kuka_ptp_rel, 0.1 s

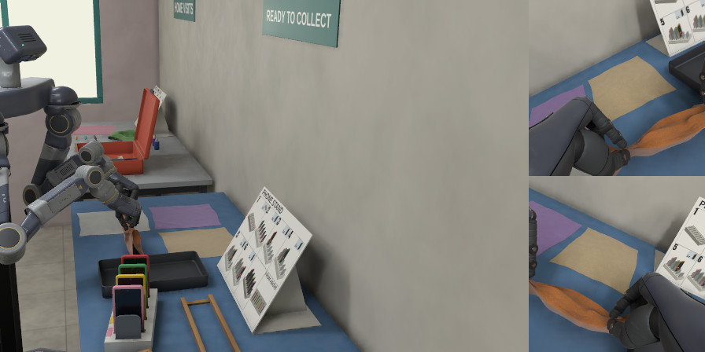R joints 38 43 -81 114 38 -74 39, 406 11 116, -13 24 -96, 88 47 0, 0, tips 14 40 123, 17 53 124, 7 45 62, -11 44 55, -22 42 50. L joints 14 -17 -30 141 -21 -87 40, 341 151 116, 13 -25 -96, -88 -47 0, 1, tips 15 -29 124, 18 -44 123, 6 -45 63, -10 -43 55, -22 -42 51. Torso joints 582. Base. Camera 1176 -1644 820, -19 94 -28, 98 21 4

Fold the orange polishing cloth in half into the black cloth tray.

R: PTP_REL {A1 -1.59, A2 0.83, A3 1.60, A4 1.23, A5 -1.15, A6 -2.64, A7 3.70}
L: PTP_REL {A1 1.52, A2 4.65, A3 0.97, A4 0.23, A5 4.77, A6 -3.94, A7 -2.90}
L: GRIP(0.0)
